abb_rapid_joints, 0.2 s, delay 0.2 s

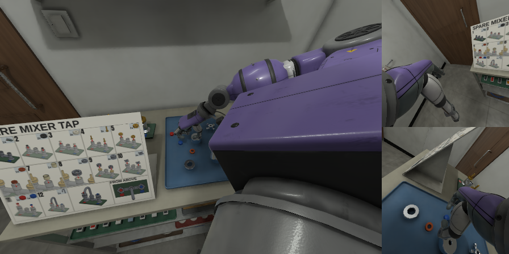R joints 81 113 -85 128 99 -26 -22, 316 -380 81, 0 0 -100, 88 48 0, 18, tips 16 23 106, 17 70 108, 6 43 75, -10 40 66. L joints 101 79 -39 131 84 -96 47, 401 291 319, 0 0 -100, -100 0 0, 96, tips 15 12 123, 21 -106 124, 4 -106 125, -13 -107 122. Torso joints 444. Base. Head -59 43. Camera 123 -71 484, 37 -64 -68, -86 -51 0
T_ROB_R: MoveAbsJ [81.1,113.4,-84.8,128.5,98.7,-26.1,-22.5], vmax, fine, tool0;
T_ROB_R: g_MoveTo 18.2;
T_ROB_R: Set_thumb [16.4,23.5,105.9];
T_ROB_R: Set_index [16.8,70.0,107.8];
T_ROB_R: Set_middle [5.9,43.3,74.8];
T_ROB_R: Set_ring [-9.7,40.2,65.6];
T_ROB_L: MoveAbsJ [100.6,79.5,-38.8,130.6,84.3,-95.7,47.0], vmax, fine, tool0;
T_ROB_L: g_MoveTo 96.0;
T_ROB_L: Set_thumb [15.1,12.0,123.1];
T_ROB_L: Set_index [21.1,-105.7,124.2];
T_ROB_L: Set_middle [4.0,-106.2,125.3];
T_ROB_L: Set_ring [-12.5,-106.9,121.5];
Set_torso [443.7];
Set_base [0.0,0.0,0.0];
Set_head [-59.5,42.5];

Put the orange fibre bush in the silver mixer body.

T_ROB_R: MoveAbsJ [84.6,109.0,-95.8,122.1,113.0,-25.1,-50.6], vmax, fine, tool0;
T_ROB_R: g_MoveTo 18.6;
T_ROB_R: Set_thumb [16.4,23.4,105.9];
T_ROB_R: Set_index [16.7,70.1,107.8];
T_ROB_R: Set_middle [6.3,43.2,74.2];
T_ROB_R: Set_ring [-9.7,40.5,65.3];
T_ROB_L: MoveAbsJ [100.6,79.5,-38.8,130.6,84.3,-95.6,47.0], vmax, fine, tool0;
Set_head [-59.4,42.5];
